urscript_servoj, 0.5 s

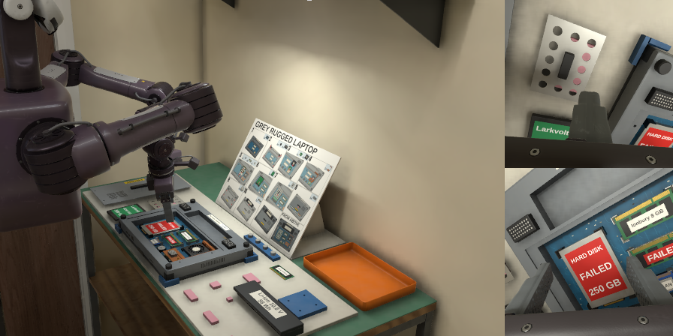R joints 103 -5 -108 96 -62 -1 31, 406 135 874, 18 16 -97, -33 -92 -21, 77. L joints 105 62 -117 103 -72 11 -31, 455 305 863, -4 -13 -99, 34 -93 11, 0. Torso joints 685. Base. Camera -70 -1274 1564, 43 83 -36, 89 -46 1
servoj([1.7957, -0.0792, -1.8910, 1.6709, -1.0839, -0.0189, 0.5493]) # right
rq_move(77) # right
servoj([1.8396, 1.0901, -2.0457, 1.7923, -1.2596, 0.1887, -0.5343]) # left
rq_move(255) # left
set_torso([0.685])
set_base([0.000, 0.000, 0.0000])

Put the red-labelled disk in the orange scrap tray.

servoj([1.8711, -0.2463, -1.9267, 1.6280, -1.1445, 0.0167, 0.3330]) # right
servoj([1.7734, 1.1141, -1.9848, 1.7910, -1.2071, 0.3150, -0.2056]) # left
rq_move(254) # left
set_base([0.000, 0.000, -0.0001])
